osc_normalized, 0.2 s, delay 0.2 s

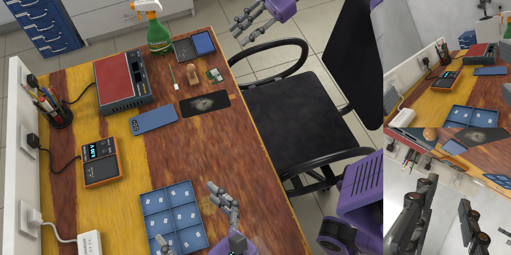R 609 -154 189, 50 78 -38, -87 44 -22, 36. L 470 397 241, 95 -31 -7, -31 -95 -5, 128. Camera 257 545 935, 37 -40 -84, -86 -50 -14

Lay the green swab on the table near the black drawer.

[0.125, 0.042, -0.006, -0.181, -0.070, 0.061, 0.43, 0.000, 0.000, 0.000, 0.000, 0.000, 0.000, -1.00]
